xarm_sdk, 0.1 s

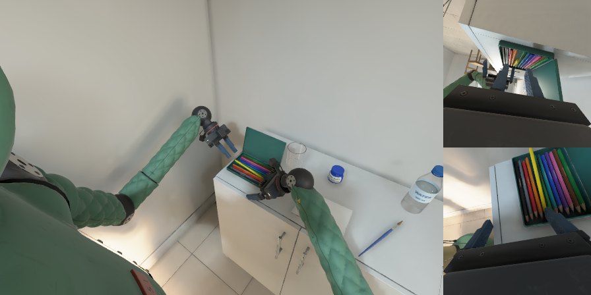R 675 108 21, 0 73 -68, 100 0 0, 110. L 735 289 65, 0 -77 -64, 100 0 0, 34. Camera 154 -196 764, 55 51 -66, 64 -77 -6
right.set_servo_cartesian([675.5, 108.1, 20.8, 179.9, -47.0, 90.2])
right.set_gripper_position(850)
left.set_servo_cartesian([734.7, 289.5, 64.5, -179.7, 50.2, 90.2])
left.set_gripper_position(261)

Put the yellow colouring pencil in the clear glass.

right.set_servo_cartesian([675.3, 108.2, 19.2, 179.9, -47.0, 90.1])
left.set_servo_cartesian([735.0, 289.5, 64.8, -179.8, 50.2, 90.2])
